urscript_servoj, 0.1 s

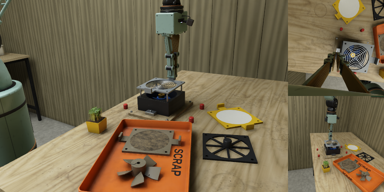R joints 47 35 109 1 36 42, 521 -532 134, 1 0 -100, -100 1 -1, 5. Torso joints 148. Base. Camera -371 -1000 408, 77 53 -35, 55 -83 -5
servoj([0.8287, 0.6077, 1.8972, 0.0104, 0.6354, 0.7399])
rq_move(247)
set_torso([0.148])
set_base([0.000, 0.000, 0.0000])

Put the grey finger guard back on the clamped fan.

servoj([0.8251, 0.6111, 1.8985, -0.0008, 0.6307, 0.7518])
rq_move(255)
set_base([0.000, 0.000, 0.0001])
